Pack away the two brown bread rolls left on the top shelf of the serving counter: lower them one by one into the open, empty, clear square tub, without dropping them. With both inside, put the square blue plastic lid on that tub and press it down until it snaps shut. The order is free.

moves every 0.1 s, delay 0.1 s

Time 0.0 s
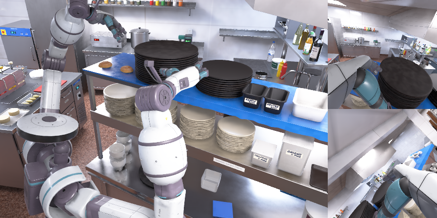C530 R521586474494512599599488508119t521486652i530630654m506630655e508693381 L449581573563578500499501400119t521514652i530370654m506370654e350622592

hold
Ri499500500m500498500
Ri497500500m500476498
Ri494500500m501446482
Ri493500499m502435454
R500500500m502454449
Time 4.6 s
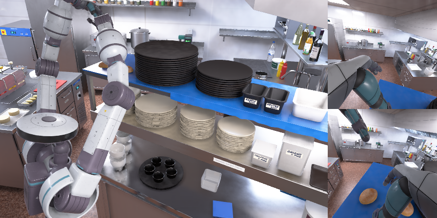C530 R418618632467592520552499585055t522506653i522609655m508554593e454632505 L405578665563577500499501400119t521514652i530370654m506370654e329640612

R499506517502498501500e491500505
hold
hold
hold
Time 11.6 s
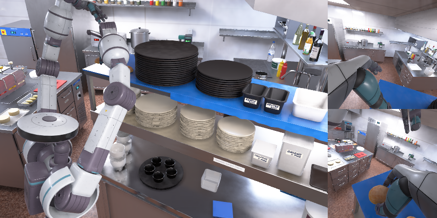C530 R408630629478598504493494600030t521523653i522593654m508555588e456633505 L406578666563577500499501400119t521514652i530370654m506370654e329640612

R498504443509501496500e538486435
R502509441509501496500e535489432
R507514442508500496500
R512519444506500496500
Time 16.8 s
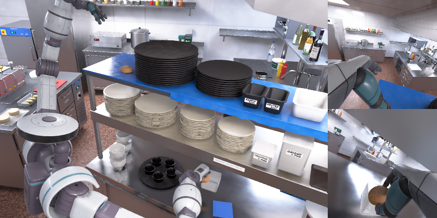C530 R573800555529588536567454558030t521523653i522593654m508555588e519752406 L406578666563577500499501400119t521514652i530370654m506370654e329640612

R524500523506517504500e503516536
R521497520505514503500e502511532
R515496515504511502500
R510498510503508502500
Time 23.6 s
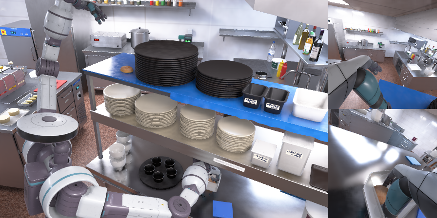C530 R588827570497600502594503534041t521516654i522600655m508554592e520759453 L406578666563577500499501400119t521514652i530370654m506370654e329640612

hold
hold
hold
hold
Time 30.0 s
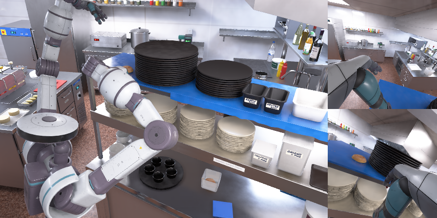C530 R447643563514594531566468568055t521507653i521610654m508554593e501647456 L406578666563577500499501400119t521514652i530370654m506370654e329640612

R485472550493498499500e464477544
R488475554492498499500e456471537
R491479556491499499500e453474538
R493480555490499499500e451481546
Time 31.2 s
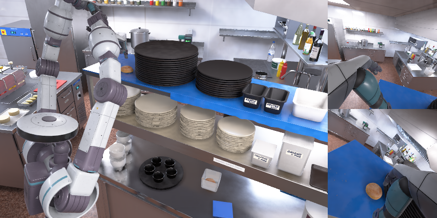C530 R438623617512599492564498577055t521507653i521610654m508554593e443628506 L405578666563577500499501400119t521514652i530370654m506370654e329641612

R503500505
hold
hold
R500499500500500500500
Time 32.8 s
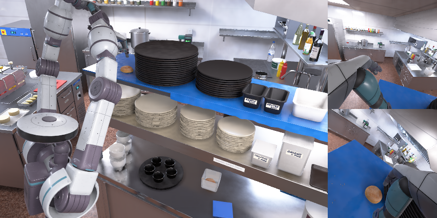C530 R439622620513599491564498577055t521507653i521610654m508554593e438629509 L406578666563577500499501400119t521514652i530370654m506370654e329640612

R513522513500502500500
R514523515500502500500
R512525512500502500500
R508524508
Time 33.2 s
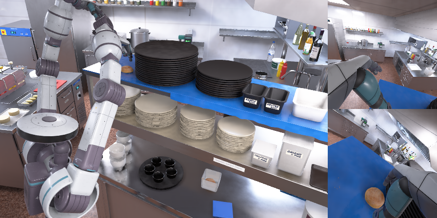C530 R444631625513599491566499575055t521507653i521610654m508554593e442632511 L406578666563577500499501400119t521514652i530370654m506370654e329641612

R504523502e516501494
R501520499
R501516497
R500513499
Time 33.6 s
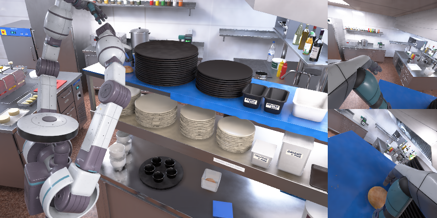C530 R446640626513599491567498575055t521507653i521610654m508554593e448633510 L406578666563577500499501400119t521514652i530370654m506370654e329640612

R501507500
hold
hold
R499500500
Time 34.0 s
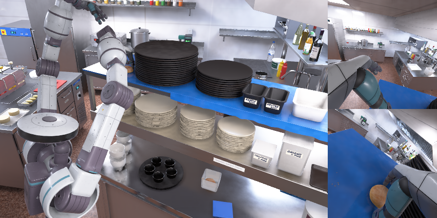C530 R446643626513599491567498575055t521507653i521610654m508554593e451634509 L406578666563578500499501400119t521514652i530370654m506370654e329641612

hold
hold
R500500499
hold
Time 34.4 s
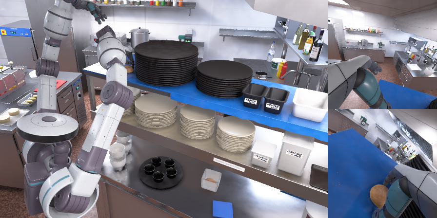C530 R446642626513599491567498575055t521507653i521610654m508554593e451634509 L405578666563577500499501400119t521514652i530370654m506370654e329640612

R500500500
hold
hold
hold
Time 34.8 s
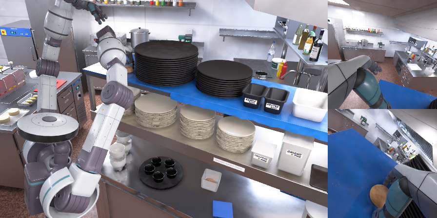C530 R446643626513599491567498575055t521507653i521610654m508554593e451634509 L406578666563577500499501400119t521514652i530370654m506370654e329641612

R500501500t500505500i500496500
R500502500t500509500i500493500
Rt501511500i500490500
Rt501512500i500489500
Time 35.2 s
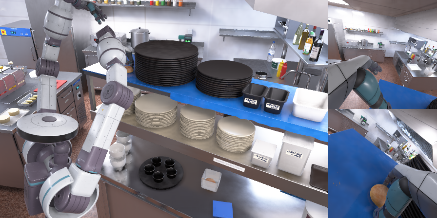C530 R446643626513599491567498575048t521511653i521605654m508554593e451634509 L406578666563577500499501400119t521514652i530370654m506370654e329640612

Rt501501500i500499500
Rt500502500i500498500m500500498
Rt501502500m500500497
R500502501m500500496
Ri501498500
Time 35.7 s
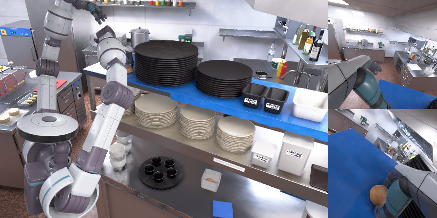C530 R446643626513599491567498575040t521516653i521599654m508554591e451634509 L406578666563577500499501400119t521514652i530370654m506370654e329641612

hold
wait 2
R500501501
R500498501
R500494501
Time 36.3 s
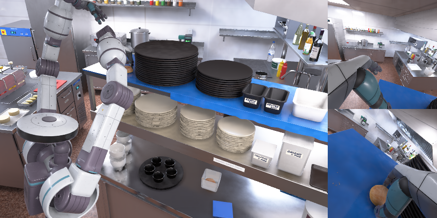C530 R446642626513599491567498575039t521517653i522598654m508554589e451634509 L406578666563577500499501400119t521514652i530370654m506370654e329641612

R500489500t500502500i500498500m500500499
R498485497
R496483493t500502500i500498500
R494483489i500498500
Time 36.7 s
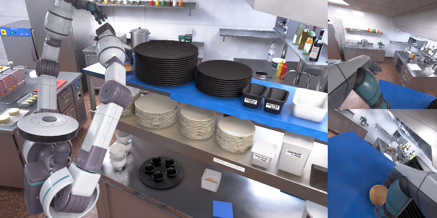C530 R445638625513599491567499575037t521519653i522597655m508554588e449633510 L406578666563577500499501400119t521514652i530370654m506370654e329640612

R493484487t500502500
R493486487i500498500
R494489490t500502500
R497494494i500498500
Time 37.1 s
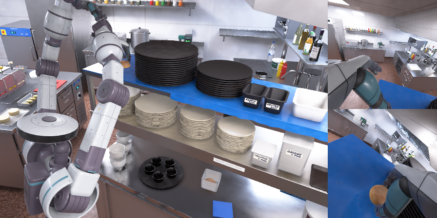C530 R442632620513599491566498575035t521519653i522596655m508554588e447631507 L406578666563577500499501400119t521514652i530370654m506370654e329640612

hold
Rt500502500i500498500
hold
Rt500503500i500498500
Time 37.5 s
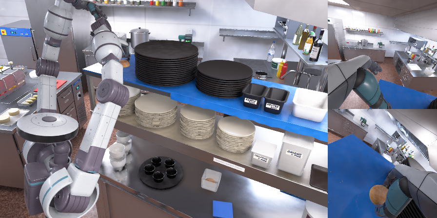C530 R442631619513599491567498575034t521520653i522595655m508554588e447630506 L406578666563577500499501400119t521514652i530370654m506370654e329641612

hold
Ri500498500
R499500499i500498500
R499500492501499502500t500502500e509496488
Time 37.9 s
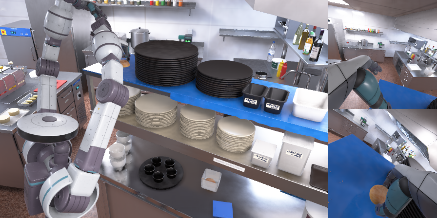C530 R442631619513599491567498575032t521522653i522594655m508554588e447630506 L406578666563577500499501400119t521514652i530370654m506370654e329640612

R498499482503496503500t500503500i500498500e522493476
R499498469505493505500i500497500e538493462
R499499458507491507500e549497454
R500500446508490509500m500500501e558502441
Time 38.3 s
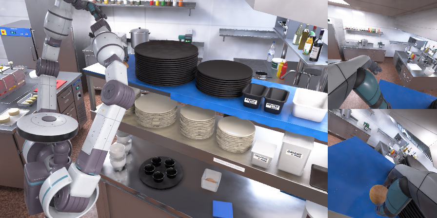C530 R440631612509600496561497579030t521523653i522593655m508554588e455628498 L405578667563577500499501400119t521514652i530370654m506370654e329641612

R501504439510488510500e564511438
R502506437511487510500e564518433
R504510439510487509500m500500501
R506513440510488508500m500500502
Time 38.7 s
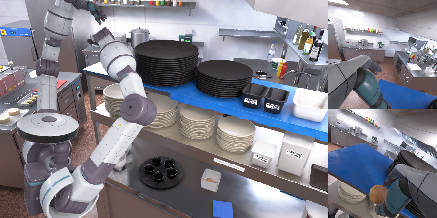C530 R440633588497599512548491587030t521523653i522592655m508554588e479631473 L406578666563578500499501400119t521514652i530370654m506370654e330641612

R508518441510489507500
R512522443509489506500e546541439
R516526446509490504500m500500501e539543440
R521530450508492502500e535547442
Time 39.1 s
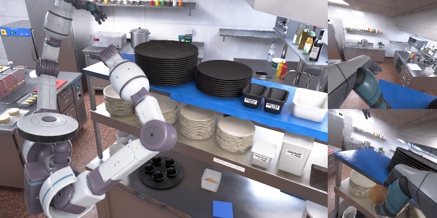C530 R443640566487596525535481592030t521523653i522592655m509554590e500645448 L406578666563577500499501400119t521514652i530370654m506370654e329640612

R524535455507494501500e529548445
R526537461505495500500e523547448
R528541466504496499500e518546450
R530543471503497498500e513545453
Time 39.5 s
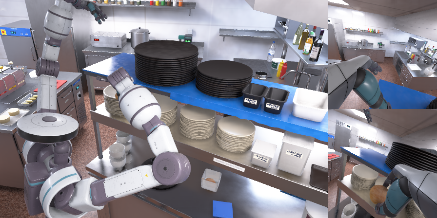C530 R453654548485593534527471592029t521523653i522592655m509554591e512664424 L406578666563578500499501400119t521514652i530370654m506370654e329640612

R532543475502498497500e507543456
R533545479501500497500e505540460
R534543482501500496500e501537461
R533549483500501496500e499537464
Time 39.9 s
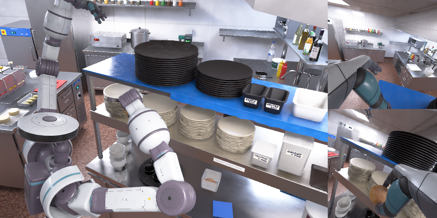C530 R466672539489592537525466591029t521523653i522592655m509554591e515681405 L406577665563577500499501400119t521514652i530370654m506370654e329640612

R533544485500501496500
R533546486500501496500
R533548486500501496500
R533547486501501496500
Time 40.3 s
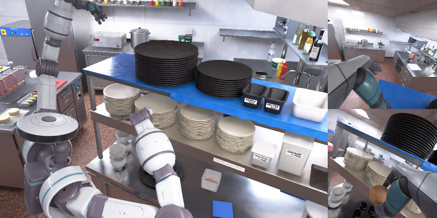C530 R480691532495592538524464590029t521523653i522592655m509554591e514696391 L406578666563577500499501400119t521514652i530370654m506370654e329640612

R532547486501501496500e486527465
R532548487501500496500e484524465
R531548488501500496500
R532548489501501496500
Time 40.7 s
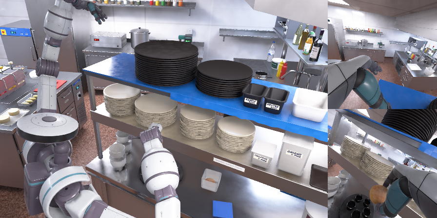C530 R494711527500592539522462590029t521523653i522592655m509554591e509708377 L406578666563577500499501400119t521514652i530370654m506370654e329641612

R531549489501501496500
R531549490501501496500
R531549490501500496500
R530549491501500497500
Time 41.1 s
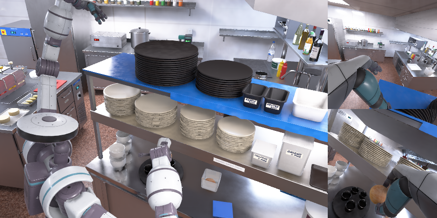C530 R507731523506591540521459589029t521523653i522592655m509554591e503717366 L406578666563577500499501400119t521514652i530370654m506370654e329641612

R530550492501500497500
R530551493501501496500
R530551493502501496500
R530550495501501497500
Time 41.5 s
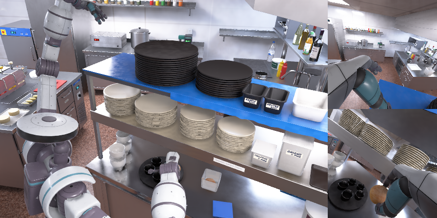C530 R520752520511590542519457588029t521523653i522592655m509554591e498722361 L406578666563577500499501400119t521514652i530370654m506370654e329640612

R531549498501502497500e501507501
R534548503501505498500e507506509
R536545508501507498500e511511514
R536541513500509499500
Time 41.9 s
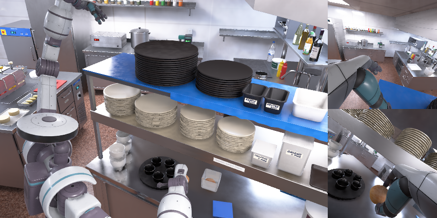C530 R534772519515589543521455587029t521523653i522592655m509554591e498725361 L406578666563577500499501400119t521514652i530370654m506370654e329641612

R536537516500511499500
R537532522501513499500
R538528526501515499500
R539525532501517500500
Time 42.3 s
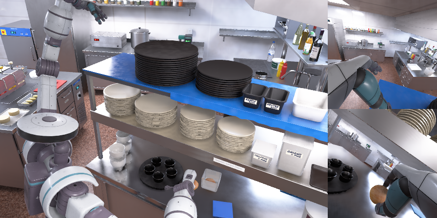C530 R549787527521589540534455583029t521523653i522592655m509554591e505733370 L406578666563577500499501400119t521514652i530370654m506370654e329640612

R541521536502520500500
R540517540502521500500e518538549
R539514541503522500500e516536553
R536509542503522500500e514533556
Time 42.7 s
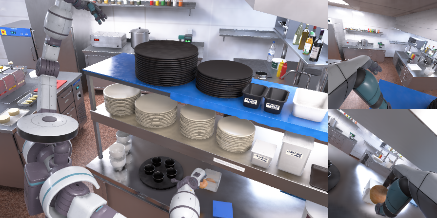C530 R565796541529589535554454570029t521523653i522592655m509554591e512747387 L406578666563578500499501400119t521514652i530370654m506370654e329641612

R534507542503522500500e511532558
R532503541504521500500e509529560
R530502540504520499500e507525560
R527500536503518499500e504520556
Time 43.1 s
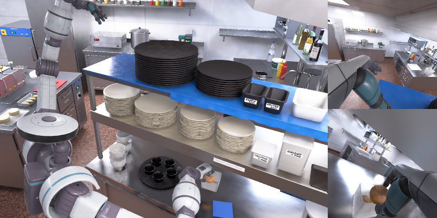C530 R579799557537588530573453550029t521523653i522592655m509554591e517759410 L406578666563577500499501400119t521514652i530370654m506370654e329640612

R522499531503516499500e502515550
R516497523503512499500e500510538
R510497516502509499500e500507527
R506496508e500504515
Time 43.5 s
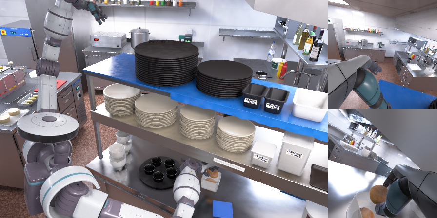C530 R588800568542587526581452534029t521523653i522592655m509554591e519766429 L406578666563578500499501400119t521514652i530370654m506370654e329640612

R502497504501502499500e500501506
hold
R500499500
R500500500
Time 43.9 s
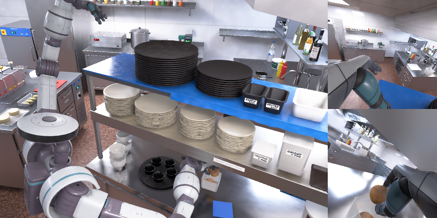C530 R589799569543587525581451531029t521523653i522592655m509554591e519766433 L406578666563577500499501400119t521514652i530370654m506370654e329640612

hold
hold
hold
hold
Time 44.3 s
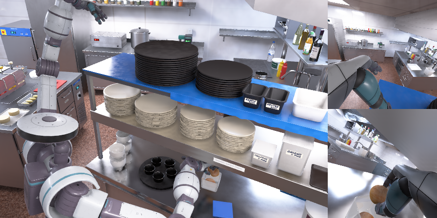C530 R589799569543587525581450531029t521523653i522592655m509554591e519767433 L406578666563577500499501400119t521514652i530370654m506370654e329641612

hold
R502503504500500502500
R503508508499499505500
R503513507497499508500
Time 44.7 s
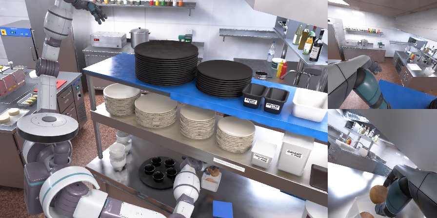C530 R589800570542587525582452531029t521523653i522592655m509554591e519767434 L406578666563577500499501400119t521514652i530370654m506370654e329641612

R502517502496499510500
R501520500495500512500
R500520499494500513500e503493512
R500519499493500512500e503492513
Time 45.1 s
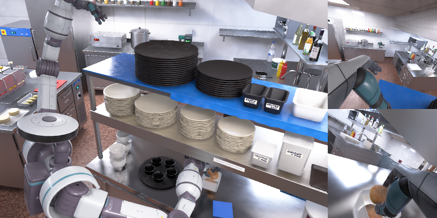C530 R589808571528594520588467534029t521523653i522592655m509554591e519766438 L406578666563577500499501400119t521514652i530370654m506370654e329641612

R501518498494501511500
R500518499495501510500
R501514500496500508500
R501509500496500506500
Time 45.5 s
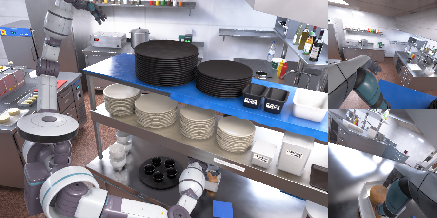C530 R589815571514598512592483535029t521523653i522592655m509554591e520764443 L406578666563577500499501400119t521514652i530370654m506370654e329641612

R500506499497500504500m500500501
R499502500499500502500t500499500i500501500
Rt500494500i500506500m500500502
Rt501492500i500509500
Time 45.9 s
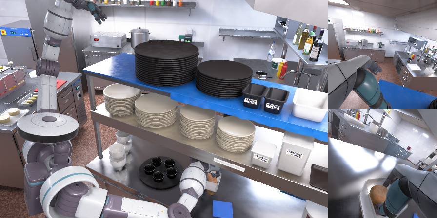C530 R589817570509599509593489536030t521523653i522593655m509554592e520764446 L406578666563577500499501400119t521514652i530370654m506370654e329640612

Rt501493500
Rt500496500
R500501500
hold
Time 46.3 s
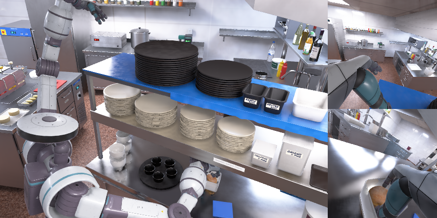C530 R589817570509599509593489536042t522515653i522601655m509554593e520764446 L406578666563577500499501400119t521514652i530370654m506370654e329641612

hold
hold
hold
hold
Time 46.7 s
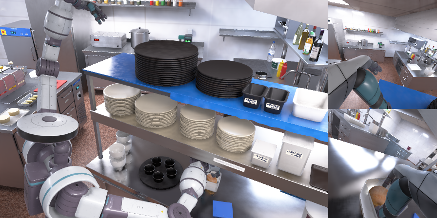C530 R589818570509599509593489536042t521515653i522601655m509554593e520764446 L406578666563577500499501400119t521514652i530370654m506370654e329641612

R500499500
R500494500501500497500
R500488500503500494500
R500483500505500490500
R500478500507499487500e500500484
